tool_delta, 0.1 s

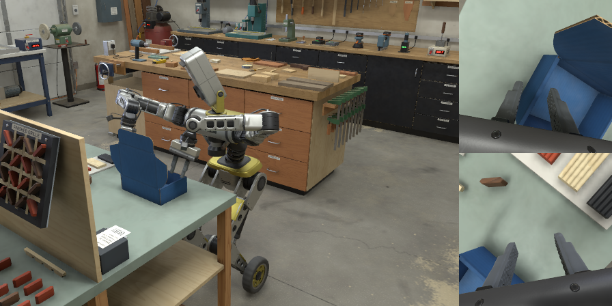R -493 735 1840, -28 94 -19, -22 13 97, 53. L -202 720 1572, -32 94 -12, -91 -27 33, 37. Base. Camera 1650, 0 37 93, 100 -1 0

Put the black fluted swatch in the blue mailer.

R526556500489490535502 L507487486491482476500 B500500500
